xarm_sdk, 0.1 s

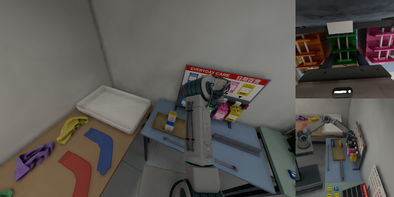R 647 -197 210, 2 -1 -100, -24 -97 1, 65. Base. Camera 5 166 817, 72 14 -68, 20 -98 0
arm.set_servo_cartesian([647.3, -197.0, 210.0, 179.6, -1.2, -14.0])
arm.set_gripper_position(500)
base.move(0.0, 0.0, 0.0)

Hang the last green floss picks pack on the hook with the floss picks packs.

arm.set_servo_cartesian([647.2, -197.1, 210.0, 179.6, -1.2, -13.9])
arm.set_gripper_position(473)
